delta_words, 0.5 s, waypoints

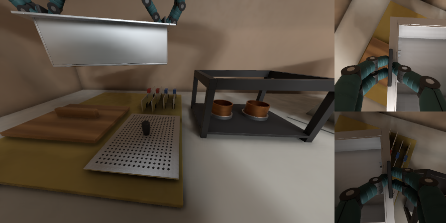R -12 -83 361, -12 91 40, 96 0 28, 0, tips 0 -9 145, 12 8 146, -12 8 146. L -243 -80 289, -12 90 41, 96 0 29, 0, tips 0 8 145, 12 -8 146, -12 -8 146. Base. Camera 176, 0 43 90, 100 0 0

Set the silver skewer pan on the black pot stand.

R near 1 tipaway 0t500527483i500478489m500477488 L near 1 tipaway 0t500472482i500521489m500520489 B496488479
